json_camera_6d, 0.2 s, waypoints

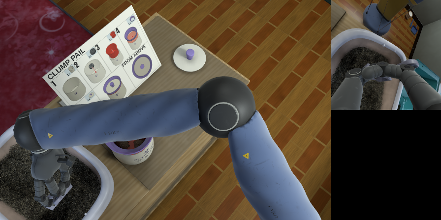R -315 251 936, 9 82 57, -27 57 -77, 0, tips 0 -3 164, 15 -28 119, -15 32 178. Base. Camera 1173, 0 -40 -92
{"arm": {"position": [-0.315, 0.251, 0.936], "rotation": [0.958, 0.083, -0.275, -0.272, 0.573, -0.773], "gripper": 0.000, "thumb": [0.000, -0.003, 0.164], "index": [0.015, -0.028, 0.119], "middle": [-0.015, 0.032, 0.178]}, "base": [0.000, 0.000, 0.000]}

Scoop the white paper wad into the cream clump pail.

{"arm": {"position": [-0.318, 0.262, 0.963], "rotation": [0.966, 0.108, -0.234, -0.252, 0.594, -0.764], "gripper": 0.000, "thumb": [0.000, 0.003, 0.162], "index": [0.015, -0.026, 0.119], "middle": [-0.015, 0.017, 0.173]}, "base": [0.000, 0.000, 0.000]}
